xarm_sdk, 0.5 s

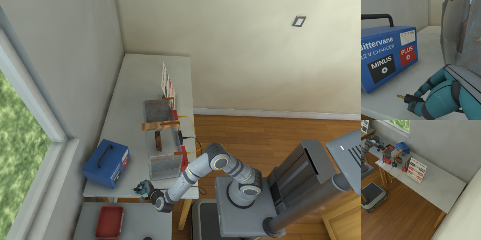R 594 -10 866, 73 -3 -68, -5 -100 0, 3, tips 13 28 104, 13 49 105, 5 38 53. Base. Camera 449 407 1906, -5 -65 -76, -100 1 7
arm.set_servo_cartesian([593.8, -9.8, 866.5, -179.7, -46.9, -3.1])
arm.set_gripper_position(29)
arm.move_thumb(12.9, 28.1, 104.3)
arm.move_index(13.2, 49.1, 105.4)
arm.move_middle(5.4, 37.7, 52.8)
base.move(0.0, 0.0, 0.0)

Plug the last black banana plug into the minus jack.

arm.set_servo_cartesian([591.7, -9.9, 867.9, -179.7, -47.0, -3.1])
arm.set_gripper_position(0)
arm.move_thumb(14.6, 40.2, 100.3)
arm.move_index(15.2, 37.3, 101.5)
arm.move_middle(5.4, 37.8, 52.8)
base.move(20.4, 0.0, 0.0)
